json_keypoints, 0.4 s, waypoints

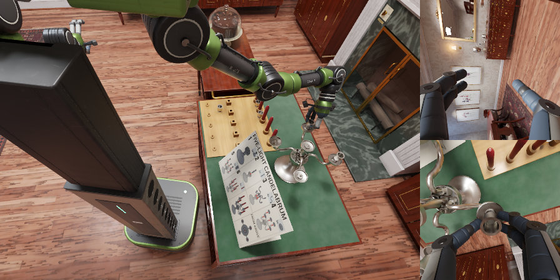R 308 -758 1018, -3 2 -100, 100 1 -3, 24, tips 0 -21 144, 12 21 146, -12 19 146. L 502 325 1233, 95 24 -18, -17 -4 -98, 80, tips 0 49 146, 12 -48 147, -12 -48 147. Base. Camera -347 -345 1817, 53 5 -85, 12 -99 2
{"right": {"points": [311.7, -760.3, 1138.1, 285.9, -758.6, 1018.8, 330.2, -758.2, 1017.5], "thumb": [0.0, -21.4, 144.3], "index": [11.5, 21.0, 146.2], "middle": [-11.5, 18.9, 146.3]}, "left": {"points": [387.2, 296.3, 1254.0, 493.0, 323.4, 1183.4, 510.4, 327.3, 1281.6], "thumb": [0.0, 49.0, 146.0], "index": [11.5, -47.9, 146.9], "middle": [-11.5, -47.9, 146.9]}, "base": [0.0, 0.0, 0.000]}

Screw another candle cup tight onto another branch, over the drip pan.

{"right": {"points": [311.2, -760.8, 1137.8, 277.7, -759.1, 1018.8, 337.2, -758.4, 1017.0], "thumb": [0.0, -29.1, 145.4], "index": [11.5, 28.0, 146.2], "middle": [-11.5, 28.4, 146.4]}, "left": {"points": [387.0, 296.4, 1254.1, 492.8, 323.3, 1183.4, 510.2, 327.4, 1281.7], "thumb": [0.0, 49.2, 146.0], "index": [11.5, -47.9, 146.5], "middle": [-11.5, -47.9, 146.5]}, "base": [-0.2, 0.0, 0.000]}
